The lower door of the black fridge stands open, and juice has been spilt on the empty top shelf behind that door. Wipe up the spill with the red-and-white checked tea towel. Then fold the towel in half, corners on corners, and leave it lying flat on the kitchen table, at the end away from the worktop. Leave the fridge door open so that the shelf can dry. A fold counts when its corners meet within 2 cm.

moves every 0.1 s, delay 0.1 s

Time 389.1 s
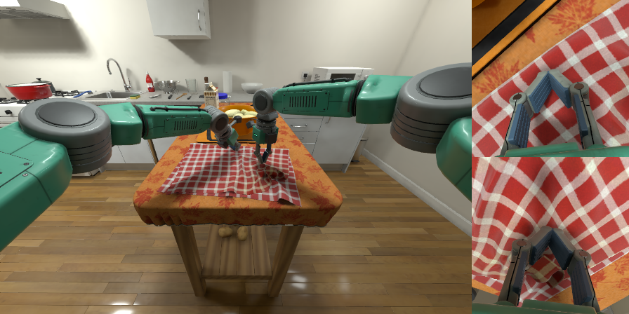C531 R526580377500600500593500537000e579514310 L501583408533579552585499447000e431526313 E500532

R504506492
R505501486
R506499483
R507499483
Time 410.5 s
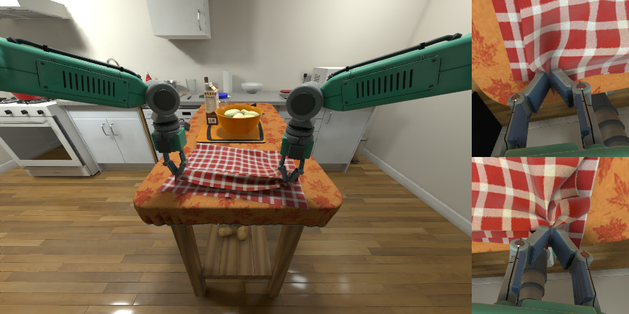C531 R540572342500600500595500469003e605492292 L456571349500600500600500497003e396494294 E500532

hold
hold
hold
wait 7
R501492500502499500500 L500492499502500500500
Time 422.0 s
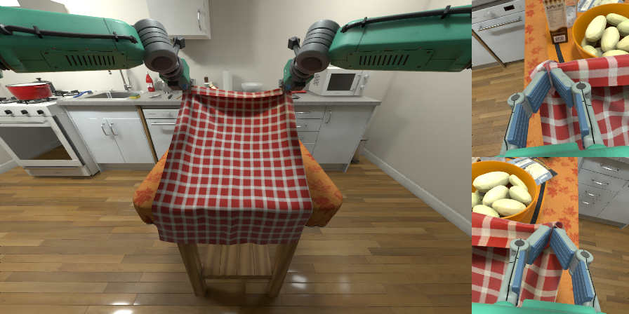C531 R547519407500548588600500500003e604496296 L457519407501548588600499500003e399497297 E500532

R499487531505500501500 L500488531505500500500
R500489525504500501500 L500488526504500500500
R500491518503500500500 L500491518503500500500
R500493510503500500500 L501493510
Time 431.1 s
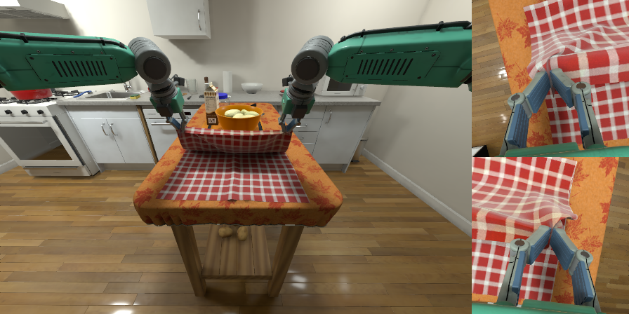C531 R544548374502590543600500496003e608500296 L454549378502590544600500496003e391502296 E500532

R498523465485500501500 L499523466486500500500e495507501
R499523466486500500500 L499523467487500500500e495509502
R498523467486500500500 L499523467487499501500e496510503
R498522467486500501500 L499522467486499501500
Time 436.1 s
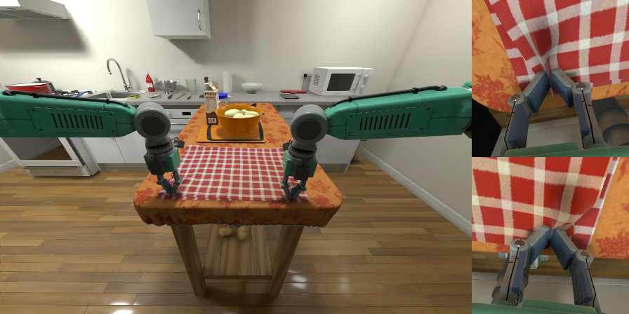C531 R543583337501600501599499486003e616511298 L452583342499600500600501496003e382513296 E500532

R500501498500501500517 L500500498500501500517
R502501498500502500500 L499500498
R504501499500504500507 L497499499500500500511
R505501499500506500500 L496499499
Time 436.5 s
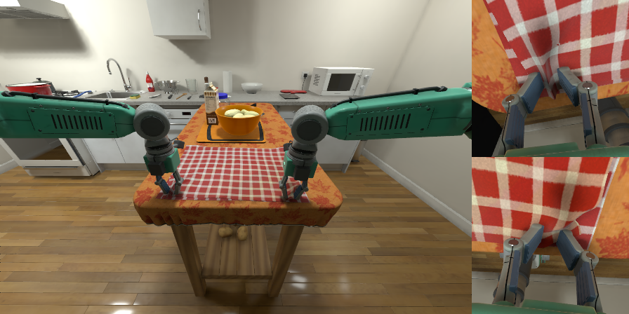C531 R543584336500600500599500484020e616512298 L452584341500600500600500495021e382514296 E500532

R505501498500507500505 L496499499500500500505
R505501498500507500500 L496499499
R505501499500507500500 L496499499
R505502499499506500500 L497499499
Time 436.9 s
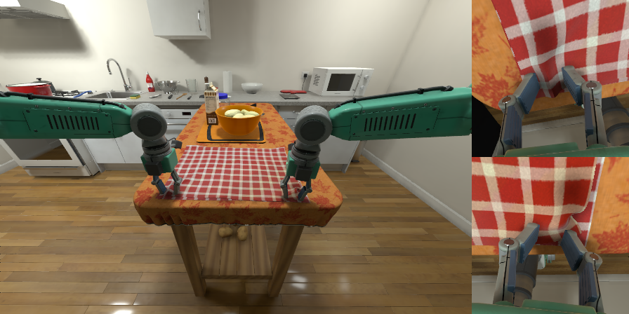C531 R544584336500600500597500475031e618511297 L450584341500600500600500496031e380514295 E500532

R505502499499504500500 L498499499
R504501499500503500500
hold
hold
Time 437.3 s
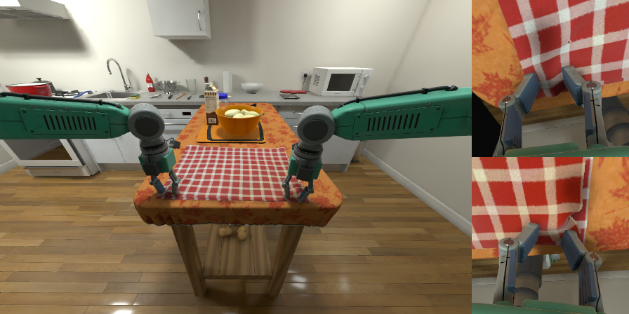C531 R546584336499600500595501469030e619511296 L449584341500600500600500496031e380514295 E500532

hold
L500498499
L500496499
R501501498500503499500 L501492499
R501501498500505499503 L501487500
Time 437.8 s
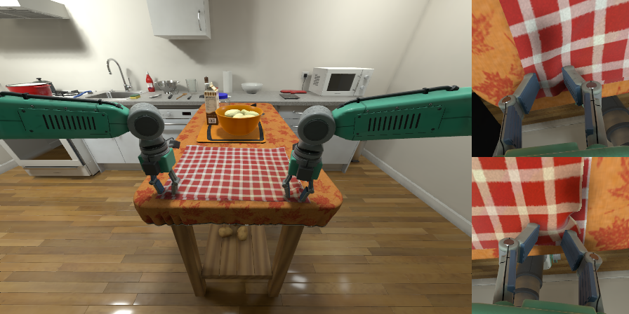C531 R546584336499600500595501469030e619511296 L449583341500600500600500496031e380513295 E500532

R502501497500507499500 L501485500
R502501497500508499504e499503502 L501484499e501499500
R501501497500509499500 L501484499
R501501497500509500500 L500485499
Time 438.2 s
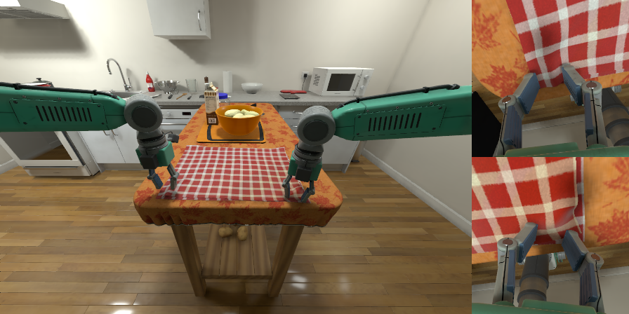C531 R546584335500600500591500460034e619510296 L449578341500600500600500495031e380511294 E500532

R501501497500507500500 L501484499
R501501498500505500500 L501484499
L501486500
L501490500
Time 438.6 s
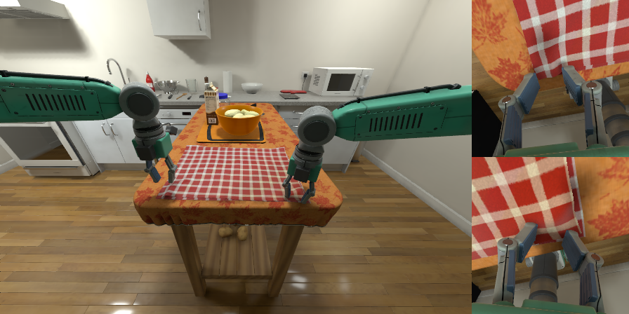C531 R546584335500600500587500450034e619509296 L449571341500600500600500496031e380509293 E500532

L500494499
L500497499
hold
hold
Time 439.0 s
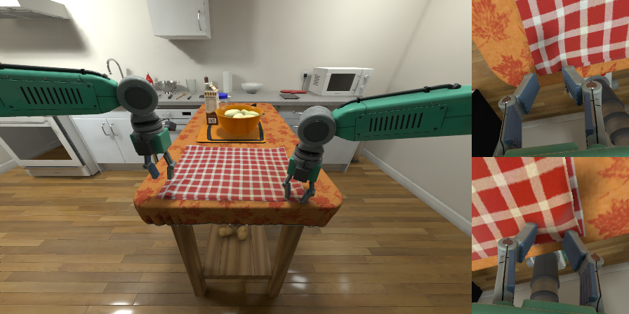C531 R546584335500600500587500450034e619509296 L449569341500600500600500495031e380508292 E500532

R501500498
R501498498
R501494499 L501498499
R500489499 L500496499
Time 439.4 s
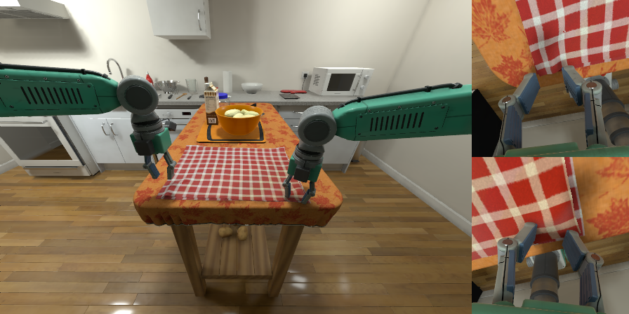C531 R546583334500600500587500450035e619509295 L449569341500600500600500496031e380508292 E500532

R500482499 L500493499
R500477499500500500503e499494498 L500491498500500500503
R500474498500498500500e500494497 L500489496
R501473496500496500505e500493496 L500487494500499500507
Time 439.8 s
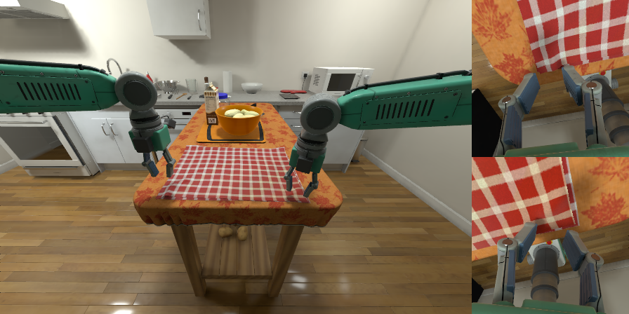C531 R546575334500600500587500450035e619506294 L449566341500600500600500495031e380507292 E500532

R502472492500492500500e501492495 L499483491
R502472489500488500503e503492494 L499480487500499500504
R502472488499486500500e503493494 L499480485
R503472488499486500500e503494494 L498480485500498500503
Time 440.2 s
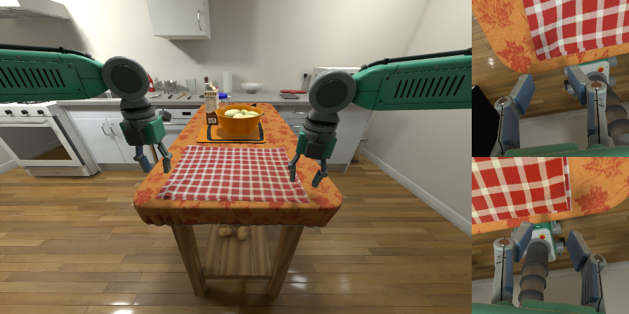C531 R546564331500600500593500463043e620503291 L448559337500600500600500497042e379504289 E500532

R503473488500487500500e503494494 L498480485
R502474489500487500500e502493494 L499480485
R502479491500490500500e501496496 L499485488499499500500
R502486494500493500503 L499490492
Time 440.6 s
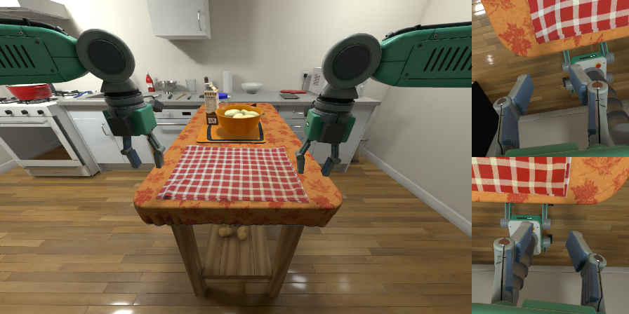C531 R547552327500600500598500482043e622499287 L447551331500600500600500499045e376500285 E500532

R501493497 L500495497
L500497499
hold
hold
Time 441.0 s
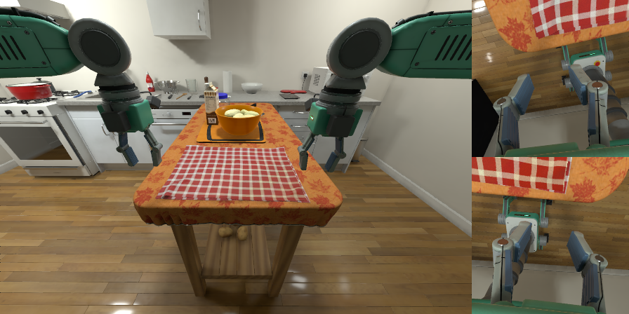C531 R548550326500600500599500487046e623498286 L447549330500600499600500499045e376499284 E500532

hold
hold
hold
hold
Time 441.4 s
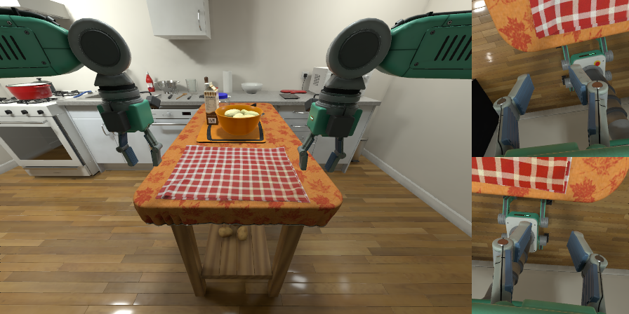C531 R548550326500600500599500487046e623498286 L447549330500600499600500499045e376499284 E500532

hold
hold
hold
hold
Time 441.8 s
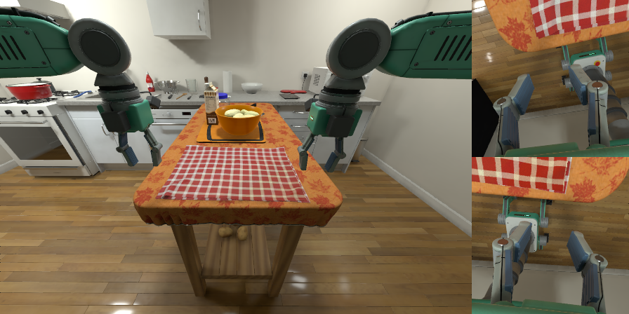C531 R548550326500600500599500487046e623498286 L447549330500600499600500499045e376499284 E500532

done
